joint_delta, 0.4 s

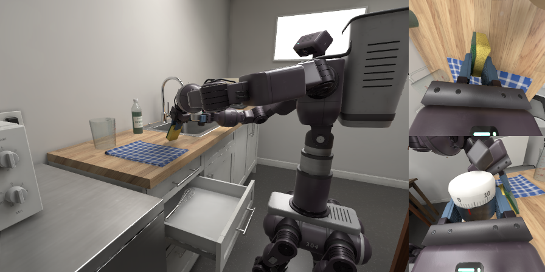R joints 52 16 -39 66 -43 49 -91, 656 102 426, 0 99 11, 100 0 1, 61. L joints 69 53 -66 87 67 -59 -53, 725 197 394, 45 -18 -87, -85 21 -48, 22. Torso joints 267. Camera 111 1136 643, 41 -87 -26, -90 -43 1

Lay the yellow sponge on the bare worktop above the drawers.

R500500500501500500500490 L481467495453418612444499
